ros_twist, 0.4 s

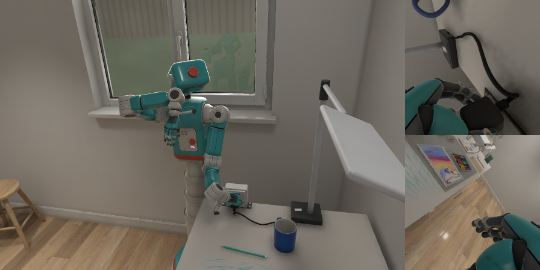R 299 29 375, 0 0 -100, 100 0 0, 63, tips 10 -8 81, 14 69 82, 3 70 83, -8 70 80, -19 69 68. L 243 242 55, -66 -10 -74, 7 -99 7, 30, tips 9 -9 82, 15 -49 83, 3 -49 83, -7 -28 37, -14 -28 34. Camera 1226 393 827, -88 -24 -41, -24 97 -6

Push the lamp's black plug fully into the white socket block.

right_twist: {linear: {x: 0.005, y: -0.001, z: -0.001}, angular: {x: 0.00, y: 0.00, z: 0.00}}
right_gripper: {position: 0.063}
right_thumb: {thumb_x: 0.000, thumb_y: 0.000, thumb_z: 0.000}
right_index: {index_x: 0.000, index_y: 0.000, index_z: 0.000}
right_middle: {middle_x: 0.000, middle_y: 0.000, middle_z: 0.000}
right_ring: {ring_x: 0.000, ring_y: 0.000, ring_z: 0.000}
right_little: {little_x: 0.000, little_y: 0.000, little_z: 0.000}
left_twist: {linear: {x: -0.026, y: -0.001, z: -0.006}, angular: {x: 0.00, y: 0.00, z: 0.00}}
left_gripper: {position: 0.015}
left_thumb: {thumb_x: 0.005, thumb_y: 0.000, thumb_z: -0.001}
left_index: {index_x: 0.000, index_y: 0.000, index_z: 0.000}
left_middle: {middle_x: 0.000, middle_y: 0.000, middle_z: 0.000}
left_ring: {ring_x: 0.000, ring_y: 0.000, ring_z: 0.000}
left_little: {little_x: 0.000, little_y: 0.000, little_z: 0.000}
